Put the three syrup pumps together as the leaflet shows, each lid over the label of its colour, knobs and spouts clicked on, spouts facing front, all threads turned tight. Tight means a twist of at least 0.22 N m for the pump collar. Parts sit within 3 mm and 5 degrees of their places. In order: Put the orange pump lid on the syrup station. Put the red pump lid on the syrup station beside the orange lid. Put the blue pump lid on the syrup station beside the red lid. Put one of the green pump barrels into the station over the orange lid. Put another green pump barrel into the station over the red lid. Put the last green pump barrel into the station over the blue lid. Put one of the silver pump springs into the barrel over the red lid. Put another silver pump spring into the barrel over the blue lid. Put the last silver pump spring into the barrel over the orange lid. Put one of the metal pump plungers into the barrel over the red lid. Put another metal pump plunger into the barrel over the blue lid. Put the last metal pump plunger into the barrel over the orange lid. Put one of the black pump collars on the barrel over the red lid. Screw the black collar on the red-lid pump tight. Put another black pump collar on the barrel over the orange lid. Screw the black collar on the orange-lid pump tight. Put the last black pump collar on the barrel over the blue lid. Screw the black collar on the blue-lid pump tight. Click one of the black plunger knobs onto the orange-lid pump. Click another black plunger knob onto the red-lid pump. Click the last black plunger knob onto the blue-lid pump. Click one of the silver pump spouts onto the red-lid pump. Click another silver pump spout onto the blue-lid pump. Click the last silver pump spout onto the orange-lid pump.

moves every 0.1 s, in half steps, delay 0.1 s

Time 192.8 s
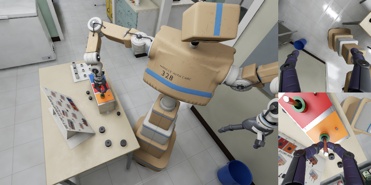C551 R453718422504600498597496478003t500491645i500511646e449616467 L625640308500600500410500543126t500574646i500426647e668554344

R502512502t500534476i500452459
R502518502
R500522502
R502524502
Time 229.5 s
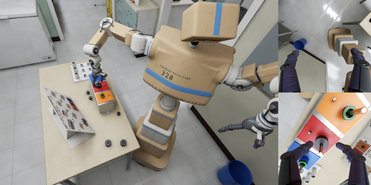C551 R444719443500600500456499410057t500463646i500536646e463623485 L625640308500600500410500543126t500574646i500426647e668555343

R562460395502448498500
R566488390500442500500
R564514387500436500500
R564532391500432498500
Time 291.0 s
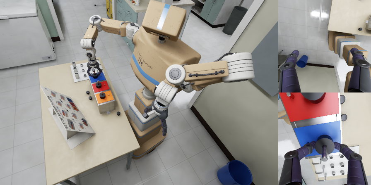C551 R429729475500600500402500479038t500472646i500528646e436639522 L538659333500600500443500582126t500574646i500426647e594572342

R502496500500456502500t500498500i500502500
R502496500500414500500t500496500i500504500e496490492
R502496500500392500500t500494500i500507500
R502496500500386500500t500493500
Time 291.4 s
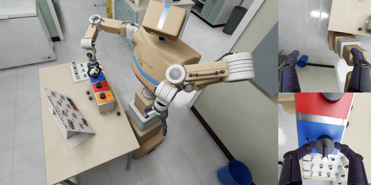C551 R429729474500600500419500441045t500469646i500531646e436638522 L538659333500600500443500582126t500574646i500426647e594572342

R504498502502388500500t500496500
R502498500502388500500
R502496500500386500500
R502496500500386500500e498492496
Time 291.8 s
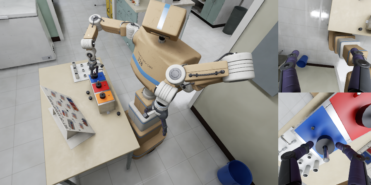C551 R429729474500600500486500401055t500464646i500536646e436637522 L538659333500600500443500582126t500574646i500426647e594572342

R502496502500386500500
R502498500500386500500
R502498500500388500500e496492492
R502498500500388500500
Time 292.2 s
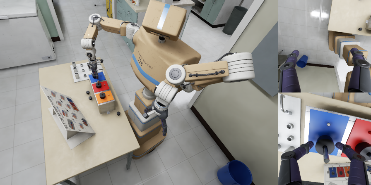C551 R429729474500600500570500429055t500464646i500536646e436635521 L538659333500600500443500582126t500574646i500426647e594572342

R502496500500386500500
R502496500500388500500
R502498502500386500500
R502498502500386500500e494490492
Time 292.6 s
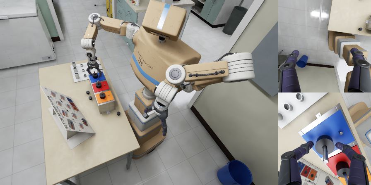C551 R429728474500600500600500493055t500464646i500536646e436634521 L538659333500600500443500582126t500574646i500426647e594572342

R502498500500388502500
R502496500500386502500
R504496500500388500500
R502496500500388500500
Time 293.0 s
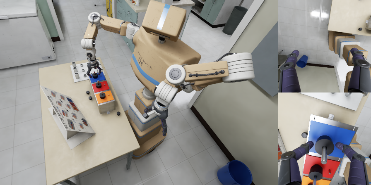C551 R429729474500600500566500576055t500464646i500536646e435633521 L538659333500600500443500582126t500574646i500426647e594572342

R502498500500390500500e496490494
R502498500500388500500
R502496500500386500500
R502496502500386500500
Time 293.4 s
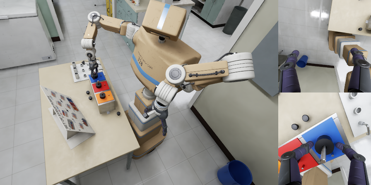C551 R429729474500600500502500600055t500464646i500536646e435631520 L538659333500600500443500582126t500574646i500426647e594572342

R502498502500386500500
R504498500500386500500t500505500i500495500e496486492
R502498500500386500500 Le496500500
R502496500500396500500
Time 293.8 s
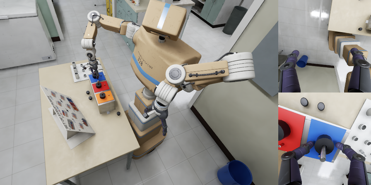C551 R429728474500600500422500562049t500467646i500533646e435629519 L538659333500600500443500582126t500574646i500426647e594572342

R504498502500432500500t500505500i500495500
R502496500500482500500t500505500i500495500
R502498500500540500500t500501500
R502500500500586500500t500504499i500494499e498500498
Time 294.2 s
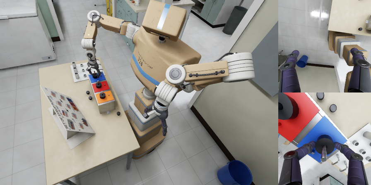C551 R430729474500600500408500540043t500470646i500530647e435629519 L538659333500600500443500582126t500574646i500426647e594572342

R502500502500610500500t500514496i500479494
R502498500500612500500t500524492i500467487
R502498500500614502500t500526490i500464484
R502498500500614502500t500527490i500463484
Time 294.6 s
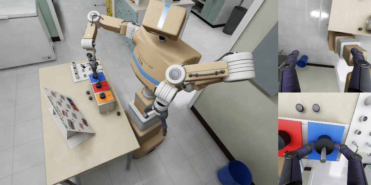C551 R430729474500600500471500596038t500472645i500527646e435631519 L538659333500600500443500582126t500574646i500426647e594572342

R502498502500614500500
R502498502500612500500
R502498502500614500500e498502500
R502498502500612500500
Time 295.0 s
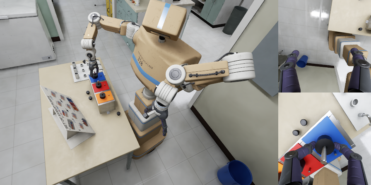C551 R430729474500600500541500591038t500473645i500527646e435633520 L538659333500600500443500582126t500574646i500426647e594572342

R502496502500614500500
R502498502500616500500
R502498500500616502500
R502498500500614500500e498504496
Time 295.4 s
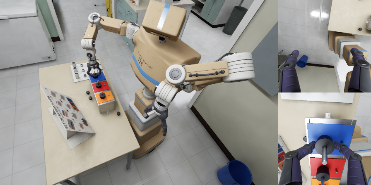C551 R430729474500600500595500532038t500473645i500527646e436634521 L538659333500600500443500582126t500574646i500426647e594572342

R502498500500614500500
R502498500500612500500
R502498500500612500500
R502498500500612500500
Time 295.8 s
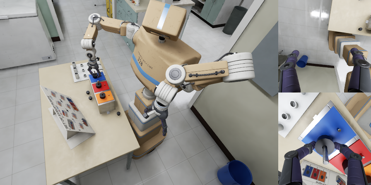C551 R429729474500600500588500453038t500473645i500527646e436635521 L538659333500600500443500582126t500574646i500426647e594572342

R502498502500614500500e498502496
R502498500500614500500
R502496500500614500500
R502498500500614500500
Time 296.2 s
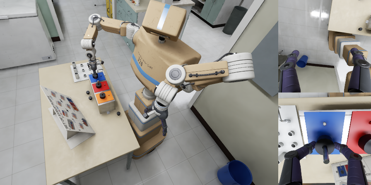C551 R429729474500600500516500401038t500473645i500527646e436637521 L538659333500600500443500582126t500574646i500426647e594572342

R502498500500614500500
R504496500500612502500e500502500
R502498500500612502500
R502498500500614500500
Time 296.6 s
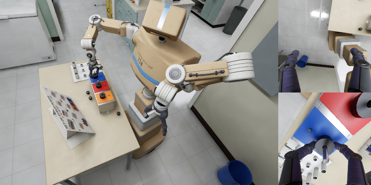C551 R429729474499600500439500421038t500473645i500527646e436638522 L538659333500600500443500582126t500574646i500426647e594572342

R502498500500614500500
R502498500500604500500
R502496500500566500500
R502496500500528500500
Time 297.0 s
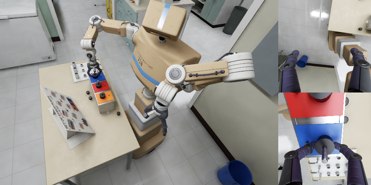C551 R429730474500600501402500478038t500473645i500527646e436639522 L538659333500600500443500582126t500574646i500426647e594572342

hold
hold
Rt500520493i500471489
R502496500498492500500t500507499i500489498e500492502
R502496500498456500500t500499500i500501500e498488498
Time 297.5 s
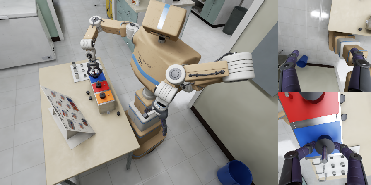C551 R429730474500600500402500479038t500473645i500527646e436639522 L538659333500600500443500582126t500574646i500426647e594572342

R502496502500418500500t500497500i500503500
R502496500500398500500t500495500i500505500
R502496500500392500500t500493500i500507500
R502498500500390500500t500494500
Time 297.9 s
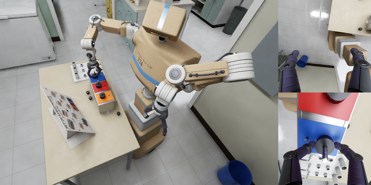C551 R429729474500600500423500436045t500469646i500531646e436638522 L538659333500600500443500582126t500574646i500426647e594572342

R504498502500390502500
R504498502500392502500t500499500i500501500
R502496500500390500500e496490492
R502496500502394500500
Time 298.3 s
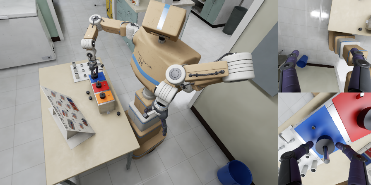C551 R430729475500600500501500400055t500464646i500536646e436637522 L538659333500600500443500582126t500574646i500426647e594572342

R502496500502392500500
R502498500500390500500
R502498500500390500500
R502498500500392500500e498488496
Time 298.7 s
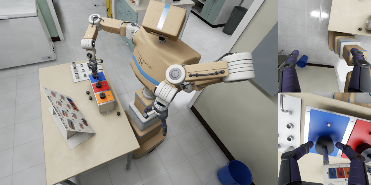C551 R429729474500600500571500430055t500464646i500536646e436636521 L538659333500600500443500582126t500574646i500426647e594572342

R502496500500392500500
R502496500500392500500
R502498500500392500500
R502498502500390500500
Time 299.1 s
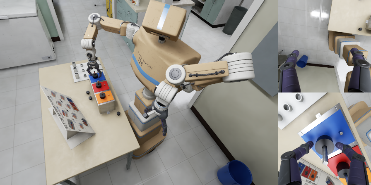C551 R429729474500600500600500500055t500464646i500536646e436634521 L538659333500600500443500582126t500574646i500426647e594572342

R502496502500390500500
R504496500500390500500e498490494
R502498500500392502500
R502498500500392502500
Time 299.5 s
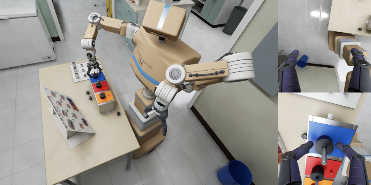C551 R430729474500600500577500564055t500464646i500536646e435633520 L538659333500600500443500582126t500574646i500426647e594572342

R502496502500392500500t500505500i500495500
R502496502500392500500e498488494
R502498500500398500500i500495500
R502498500500436500500t500505500i500495500
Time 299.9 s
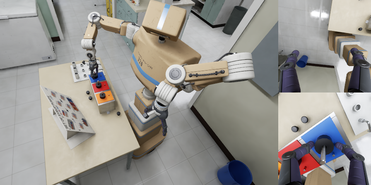C551 R429729475500600500500500600048t500468646i500532647e435631520 L538659333500600500443500582126t500574646i500426647e594572342

R502498500500474500500t500505500i500495500
Rt500499500i500495500
Rt500504499i500493499
R502498502500508500500t500514496i500479494
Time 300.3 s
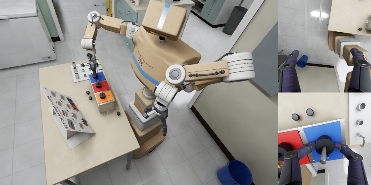C551 R429729474500600500480500598043t500469646i500529647e435631519 L538659333500600500443500582126t500574646i500426647e594572342

R502498502500544500500t500525492i500467487
R502498500500580500500t500527490i500464484
R502498500500600500500t500528490i500463483
R502498502500604500500
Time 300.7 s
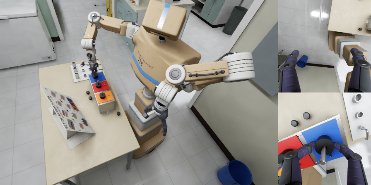C551 R429729474500600500518500598038t500472645i500527646e435633520 L538659333500600500443500582126t500574646i500426647e594572342

R502498502500604500500e498504498
R502498502500604500500
R502498500500604502500
R502498500500606500500
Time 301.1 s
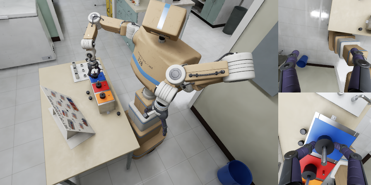C551 R429730474500600500581500559038t500472645i500527646e436634521 L538659333500600500443500582126t500574646i500426647e594572342

R502498500500604500500
R502498502500604500500e498504496
R504498502500602500500
R504498502500602500500
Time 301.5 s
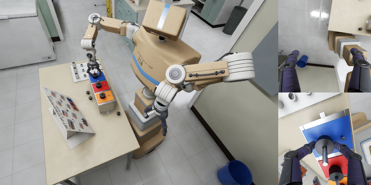C551 R429730474500600500600500497038t500472645i500527646e436635521 L538659333500600500443500582126t500574646i500426647e594572342

R502498500500604500500
R502498500500604500500
R502498500500604500500e498500496
R502498500500600500500
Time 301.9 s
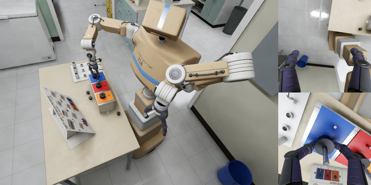C551 R430730474500600500565500424038t500472645i500527646e436636521 L538659333500600500443500582126t500574646i500426647e594572342

R502498500500576500500
R502498502500552500500
R502498502500536502500
R502498502500534502500
